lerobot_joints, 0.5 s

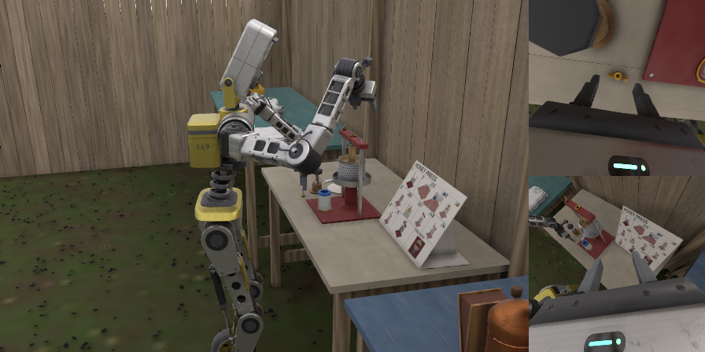R joints 88 48 -36 93 -78 95 -9, 477 -188 584, 38 65 -66, 87 -50 0, 52. L joints 73 81 -114 90 -94 49 17, 328 488 59, 0 0 -100, 9 -100 0, 59. Torso joints 471. Base. Camera 152 -1862 946, 0 94 -33, 100 -1 -3
{"right_j1.pos": 88.2, "right_j2.pos": 47.5, "right_j3.pos": -36.5, "right_j4.pos": 92.6, "right_j5.pos": -77.6, "right_j6.pos": 94.6, "right_j7.pos": -9.1, "right_grip.pos": 47, "left_j1.pos": 73.1, "left_j2.pos": 80.5, "left_j3.pos": -114.5, "left_j4.pos": 90.3, "left_j5.pos": -94.1, "left_j6.pos": 48.7, "left_j7.pos": 17.1, "left_grip.pos": 54, "t1.pos": 471.4, "forward.pos": 0.0, "left.pos": 0.0, "turn_left.pos": 0.0}

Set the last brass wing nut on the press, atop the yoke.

{"right_j1.pos": 88.1, "right_j2.pos": 47.6, "right_j3.pos": -36.4, "right_j4.pos": 92.7, "right_j5.pos": -77.6, "right_j6.pos": 94.6, "right_j7.pos": -9.1, "right_grip.pos": 47, "left_j1.pos": 68.5, "left_j2.pos": 76.1, "left_j3.pos": -115.4, "left_j4.pos": 85.6, "left_j5.pos": -92.9, "left_j6.pos": 43.3, "left_j7.pos": 16.9, "left_grip.pos": 54, "t1.pos": 471.4, "forward.pos": 0.0, "left.pos": 0.0, "turn_left.pos": 0.0}
